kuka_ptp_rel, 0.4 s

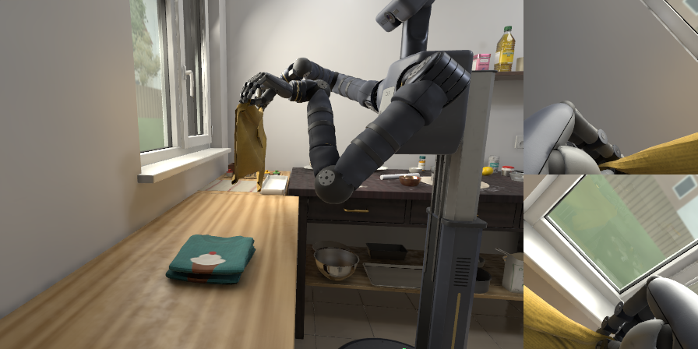R joints 123 58 -104 126 55 -80 68, 541 -245 1270, 33 -21 -92, 94 0 34, 0, tips 15 40 125, 21 53 126, 2 48 126, -13 47 122, -28 49 109. L joints 40 7 -44 130 135 97 -144, 541 116 1270, 77 28 -57, -54 -19 -82, 0, tips 15 -38 124, 21 -50 126, 5 -49 126, -13 -47 122, -28 -49 109. Torso joints 800. Base. Camera 378 980 1206, 13 -98 -17, -99 -13 0

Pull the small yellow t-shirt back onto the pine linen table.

R: PTP_REL {A1 -0.19, A2 -0.39, A3 -0.08, A4 -0.42, A5 -0.07, A6 0.12, A7 0.02}
L: PTP_REL {A1 -0.08, A2 0.18, A3 0.26, A4 -0.25, A5 0.31, A6 -0.32, A7 0.23}
